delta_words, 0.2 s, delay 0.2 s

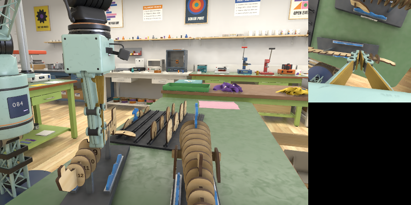R -141 197 482, 0 100 0, -4 0 -100, 4. Camera 363, 0 22 98, 100 0 0

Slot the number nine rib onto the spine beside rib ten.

R down 10 tipaway 0 close 4
